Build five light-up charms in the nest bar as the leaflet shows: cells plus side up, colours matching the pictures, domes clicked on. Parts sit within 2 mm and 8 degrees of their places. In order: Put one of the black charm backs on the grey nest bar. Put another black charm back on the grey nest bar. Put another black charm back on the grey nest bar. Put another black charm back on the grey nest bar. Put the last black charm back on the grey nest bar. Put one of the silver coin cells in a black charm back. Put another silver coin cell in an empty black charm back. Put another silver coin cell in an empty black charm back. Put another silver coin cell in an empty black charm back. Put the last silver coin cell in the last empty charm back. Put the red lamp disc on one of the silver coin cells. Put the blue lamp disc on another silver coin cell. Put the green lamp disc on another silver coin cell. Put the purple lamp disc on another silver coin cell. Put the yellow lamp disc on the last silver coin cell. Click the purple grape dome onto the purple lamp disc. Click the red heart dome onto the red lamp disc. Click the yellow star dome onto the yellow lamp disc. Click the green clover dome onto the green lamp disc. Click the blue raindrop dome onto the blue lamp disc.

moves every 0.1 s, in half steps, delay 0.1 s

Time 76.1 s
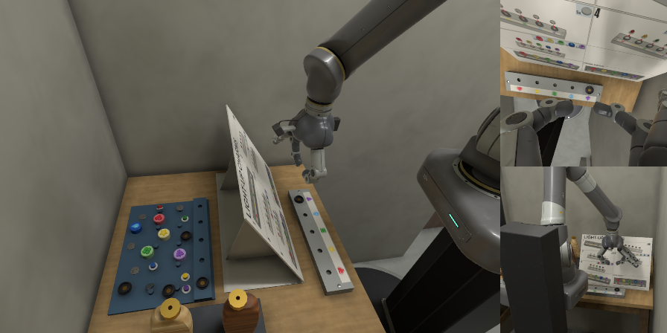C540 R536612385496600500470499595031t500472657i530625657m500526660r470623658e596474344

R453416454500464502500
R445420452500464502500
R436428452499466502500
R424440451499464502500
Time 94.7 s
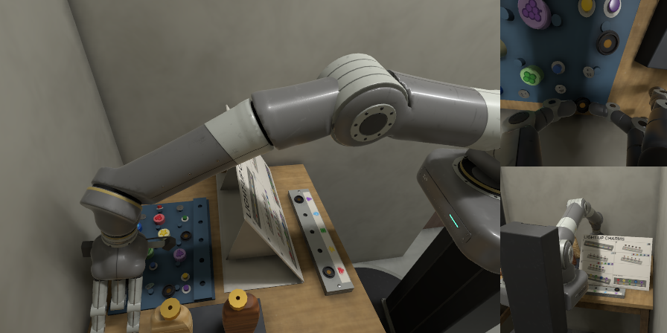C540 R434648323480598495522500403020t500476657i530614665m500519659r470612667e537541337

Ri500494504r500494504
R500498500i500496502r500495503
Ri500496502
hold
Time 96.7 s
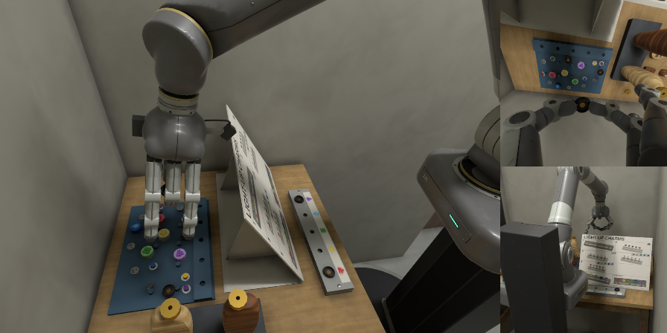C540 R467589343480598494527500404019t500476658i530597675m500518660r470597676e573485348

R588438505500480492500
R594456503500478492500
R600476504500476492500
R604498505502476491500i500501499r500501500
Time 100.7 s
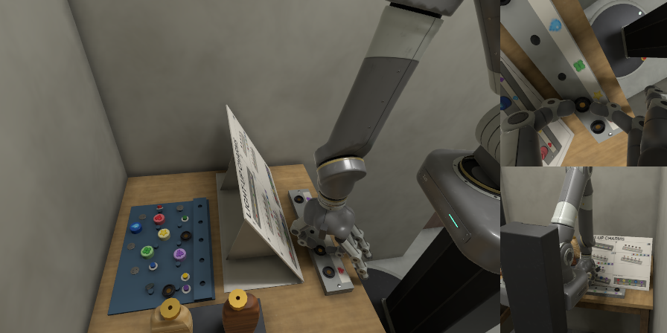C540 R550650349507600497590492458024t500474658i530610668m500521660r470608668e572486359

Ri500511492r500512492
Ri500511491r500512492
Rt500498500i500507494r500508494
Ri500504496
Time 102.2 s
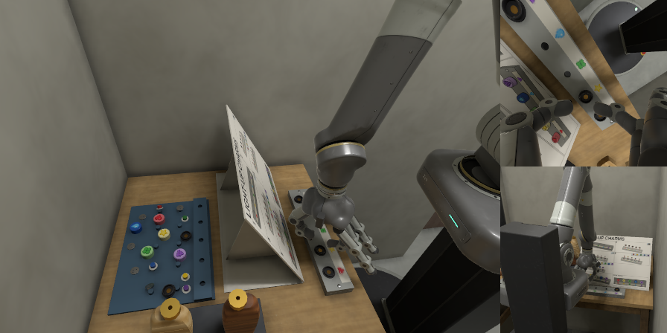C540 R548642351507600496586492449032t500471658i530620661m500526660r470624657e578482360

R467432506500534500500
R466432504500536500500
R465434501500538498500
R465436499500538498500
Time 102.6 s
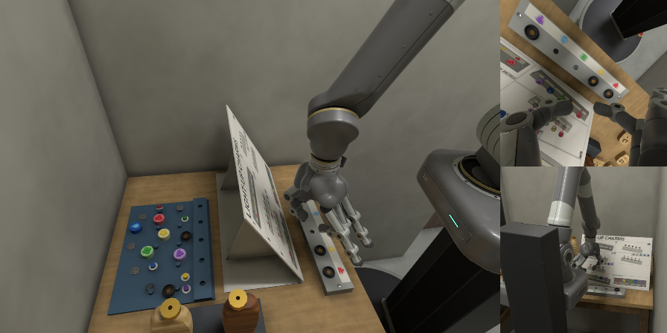C540 R540627352505600495569493428032t500471658i530620661m500526660r470624657e590476360

R463438499500536500500
R464438497500536500500
R465442492500536500500
R463444491500536500500
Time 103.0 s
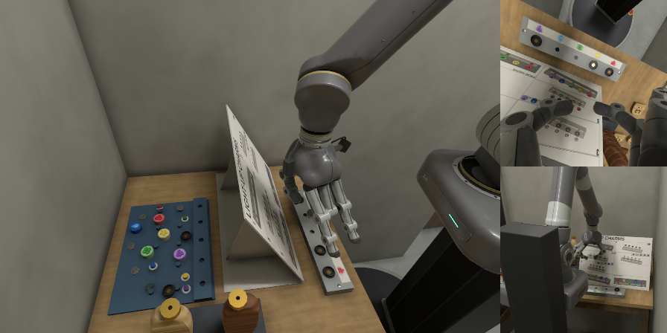C540 R532612351503600493546492411032t500471658i530620661m500526660r470624657e598472358

R461446491500538500500
R461448491500538500500
R460452489500536498500
R458454488500536500500
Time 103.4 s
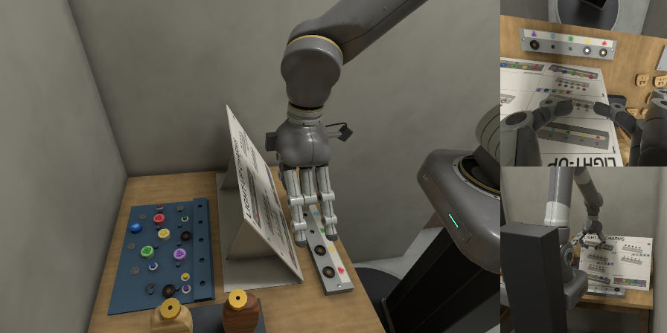C540 R523600349501600492518492402032t500471658i530620661m500526660r470624657e601471357

R455456486500536500500
R455458485500536500500
R453464485500536500500
R449468486500536500500
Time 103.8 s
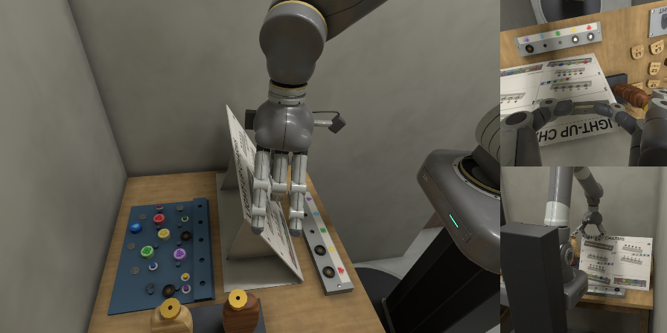C540 R513590346499600492489492401032t500471658i530620661m500526660r470624657e600472356

R447470486500538500500
R445476485500538500500
R443482486500536500500
R441488486500536502500
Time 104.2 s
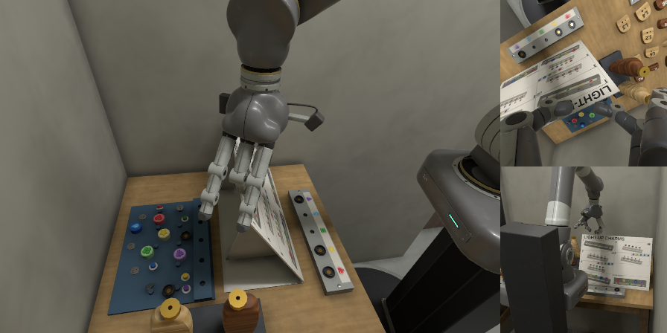C540 R501584343498600493461493408032t500471658i530620661m500526660r470624657e594474354

R440496484500536502500e460518481
R440504484500536502500e455522478
R440512484500536502500
R441518488499536502500
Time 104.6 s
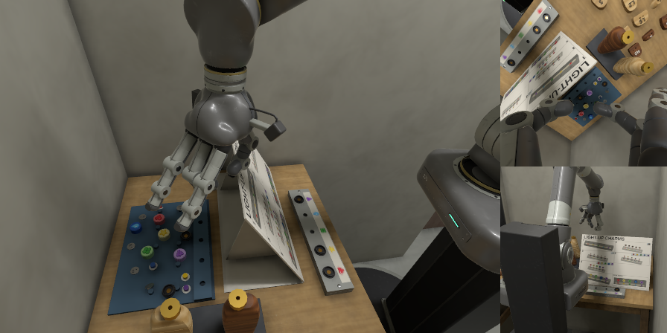C540 R488584340496600495436493424032t500471658i530620661m500526660r470624657e584478350

R445526487499536502500
R449532486500536502500
R452538483500536502500
R455544485500536502500
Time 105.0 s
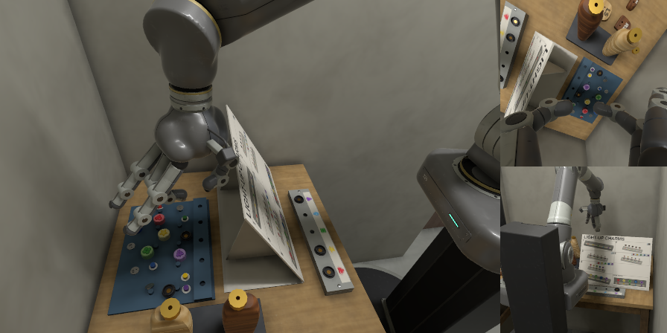C540 R474591336494600496415493448032t500471658i530620661m500526660r470624657e571488345

R460550487500536502500
R464554486499536502500
R467556484499538502500
R471560485500536502500
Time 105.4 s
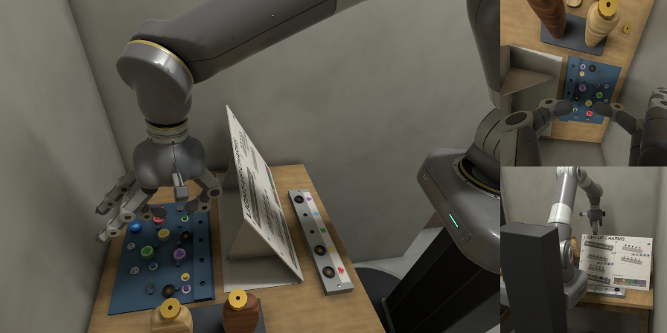C540 R466601333493600498405493471032t500471658i530620661m500526660r470624657e564494342

R475564484500536500500
R477566483500536502500
R481568482500536502500
R486570479499536502500
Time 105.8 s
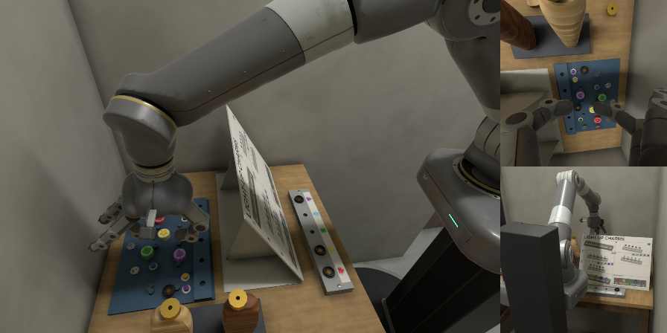C540 R461616330493600501400493500032t500471658i530620661m500526660r470624657e556504336

R489574480499536502500
R493574479500536502500
R497570480500532502500
R499562482500528502500
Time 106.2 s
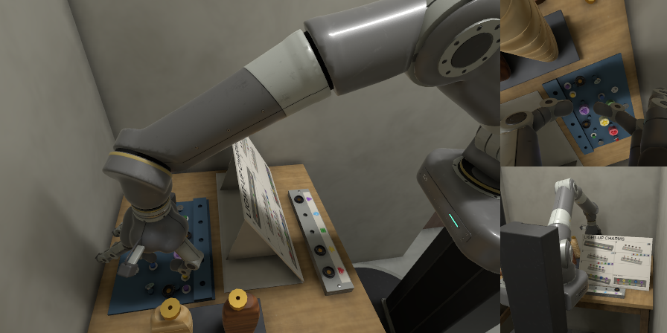C540 R458632325493600502404493528032t500471658i530620661m500526660r470624657e550515329

R501550487500522502500
R502538491500514500500
R502530493498506500500
R500526498
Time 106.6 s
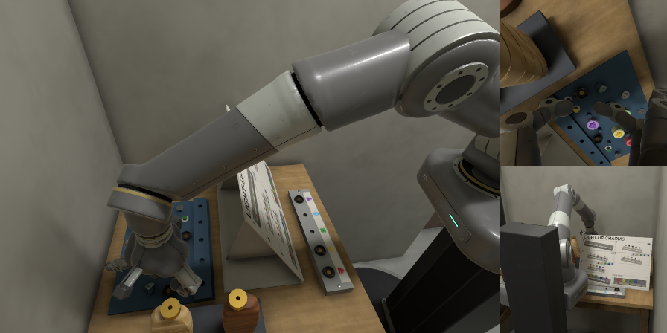C540 R458643322494600504409493542032t500471658i530620661m500526660r470624657e547522325

R500514502
hold
hold
R500500500
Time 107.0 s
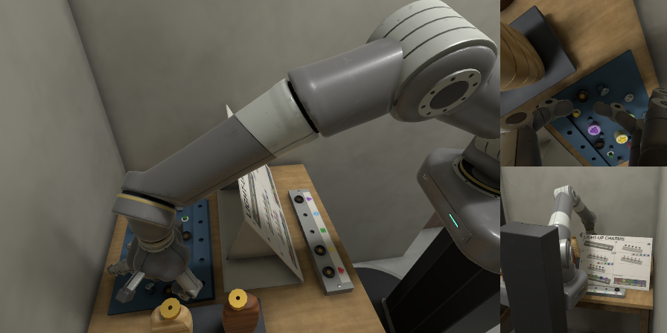C540 R458646322493600503409492542032t500471658i530620661m500526660r470624657e547524325

hold
R500506500
R500514498500500498500
R501520498499500496500
R502522500499500496500
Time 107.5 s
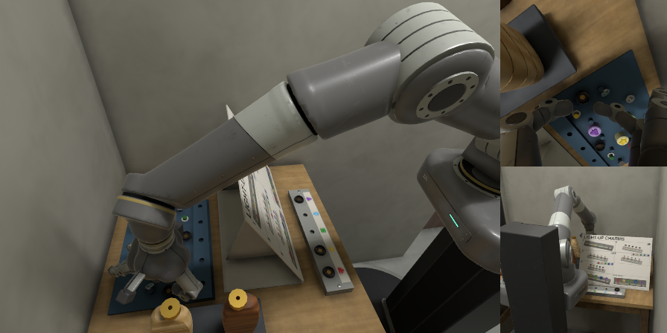C540 R458647322494600503409493542032t500471658i530620661m500526660r470624657e546525325

R500520500
R500520500
R500514500
R500508500
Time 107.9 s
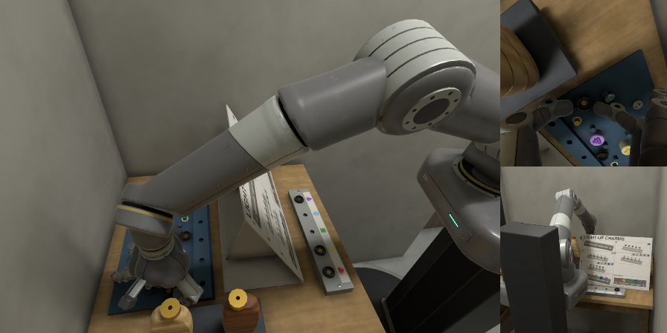C540 R459653322496600503409495542032t500471658i530620661m500526660r470624657e544529325

R500504502
hold
hold
Rt500504500m500496500
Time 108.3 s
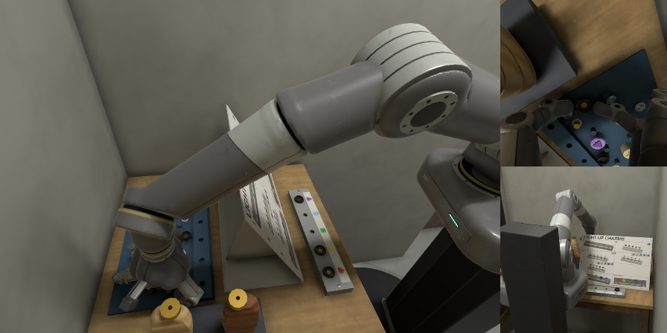C540 R459653322495600502409495542032t500471658i530620661m500526660r470624657e544530325

Rt500505500m500495500
Rm500495500
Rt500504500m500495500
Rt500499500m500499500
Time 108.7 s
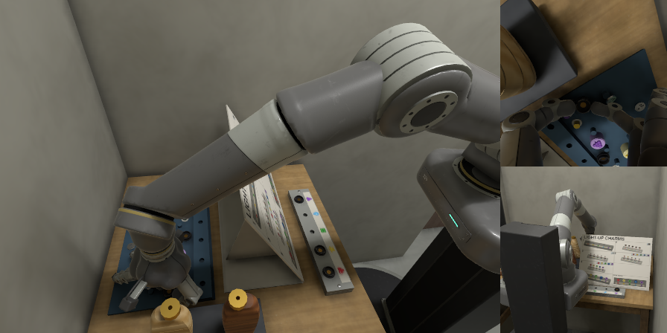C540 R459653322495600502409495542024t500475658i530620661m500522660r470624657e544530325

Rt500501499i500503497m500496498r500497503
R500500500i500500499r500493506
R500492500t500503499i500499501m500495498
R500484500t500503499
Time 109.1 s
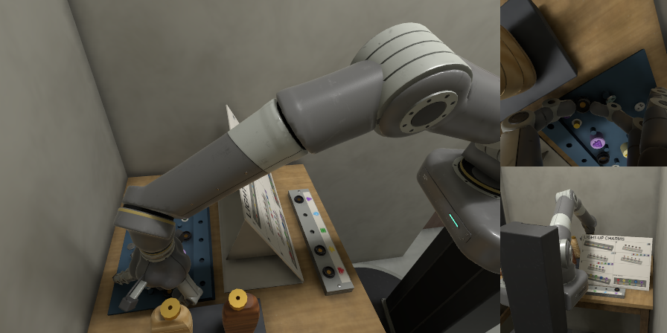C540 R459653322495600502409495542022t500475658i530617664m500520660r470620661e544530325

R500474500i500501499r500496503
R500470500t500503499r500495503
R500472500i500499500m500495499r500495503
R500480500i500497502r500495503
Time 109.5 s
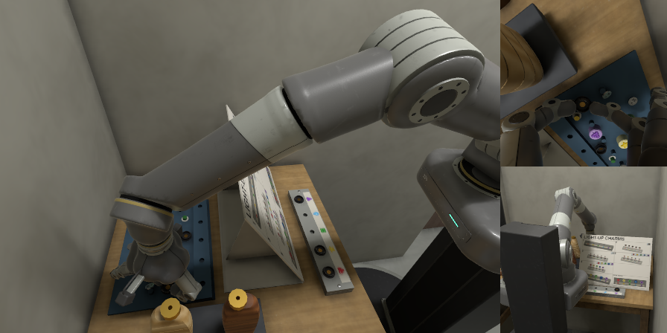C540 R459647322495600502409495542021t500476658i530617664m500520660r470613666e546526326

R500488500t500503499i500494504m500495498r500495503
Ri500492505r500494504
Ri500492505r500494504
Ri500493505r500495503
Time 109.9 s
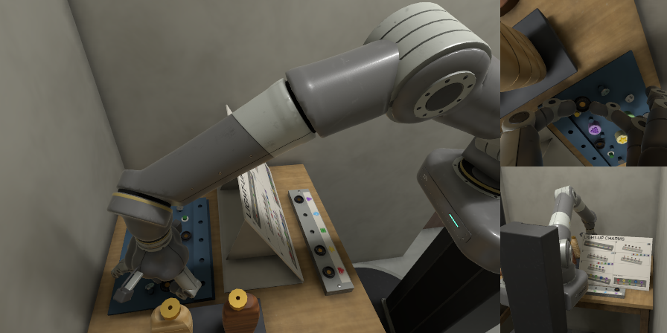C540 R459645322495600502409495542021t500476658i530610668m500519660r470607669e546525326

R502498500i500495503
R505486503500504500500
R508472508500508500500e513480495
R513454511500514500500e519468495
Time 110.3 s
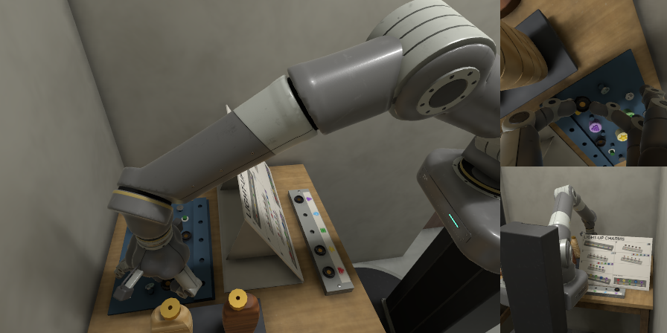C540 R459643322495600503410495544021t500476658i530604672m500519660r470604672e547524326

R518438514500518500500e525454500
R524422523500522498500i500499501r500498501e532444502
R532412527500528498500
R533408527500532498500i500500499r500500501
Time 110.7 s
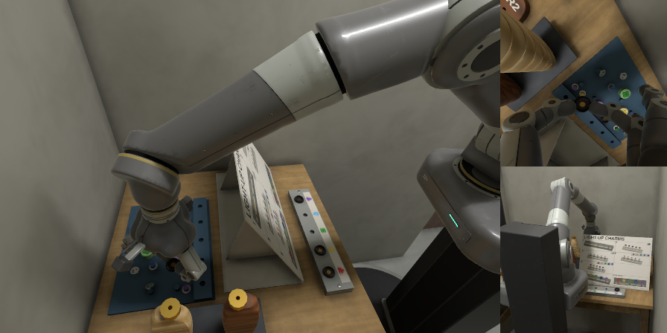C540 R464628327496600503418495557021t500476658i530603672m500519660r470603672e552514325

R535406526500532498500i500502499r500502499
R536406528500534498500i500504498r500504498
R538408530499536496500i500505498r500504497
R541412531499534496500i500503498r500504497
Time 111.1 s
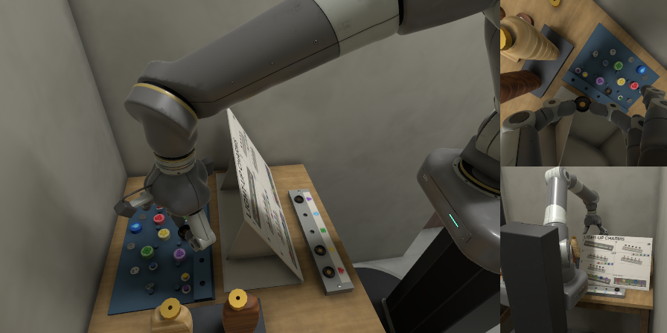C540 R472607332496600503436496577021t500476658i530606671m500519660r470605671e563499326

R543416532501534498500i500502498m500495497r500503498
R548420535501536498500i500502498r500503498
R552426536500536498500
R558436541499536496500
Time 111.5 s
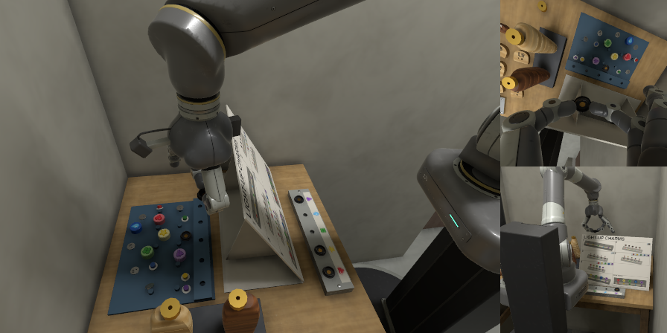C540 R483589340497600503459496591021t500476658i530609668m500519660r470609668e575488329

R563448546499536496500
R570470548501534498500
R577494551501534498500
R576518547500536498500
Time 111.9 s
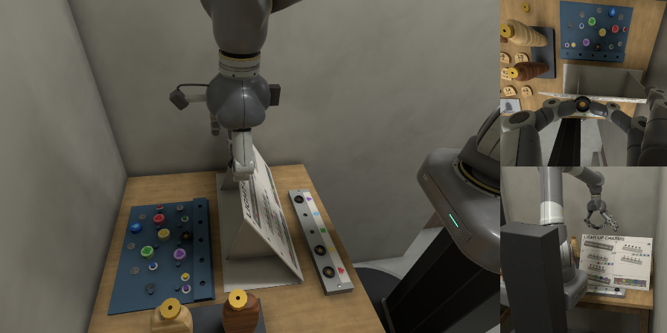C540 R498580350499600502485498599021t500476658i530610668m500519660r470610668e589478334

R571538546500536498500
R566554543500534498500
R563562538500534498500
R559568537500536498500
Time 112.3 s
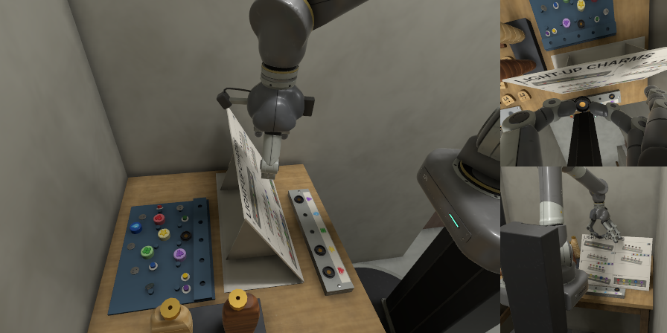C540 R513589360500600501513499599021t500476658i530610668m500519660r470610668e598474339

R556572535500536500500e496504493
R554576536500534500500
R556580533500534500500
R554582534500534500500
